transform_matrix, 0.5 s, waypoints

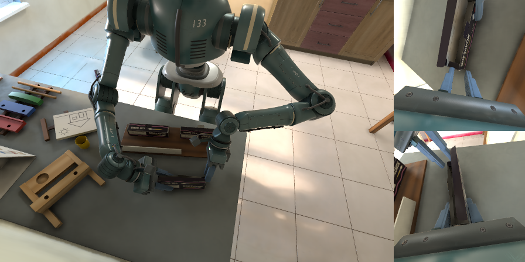R 496 68 19, -20 72 -67, 96 27 0, 34. L 444 193 40, 50 -9 -86, -85 -21 -48, 25. Base. Camera 716 186 680, -57 -10 -82, -24 97 6
right matrix: -0.181 0.963 -0.199 0.496 0.642 0.269 0.718 0.068 0.745 0.003 -0.667 0.019; gripper: 0.034
left matrix: 0.138 -0.854 0.502 0.444 -0.973 -0.210 -0.090 0.193 0.182 -0.477 -0.860 0.040; gripper: 0.025
base: 0.000 0.000 0.000

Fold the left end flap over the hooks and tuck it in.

right matrix: -0.181 0.963 -0.201 0.495 0.643 0.270 0.717 0.070 0.744 0.001 -0.668 0.019; gripper: 0.033
left matrix: 0.153 -0.858 0.490 0.444 -0.976 -0.209 -0.061 0.189 0.155 -0.469 -0.869 0.034
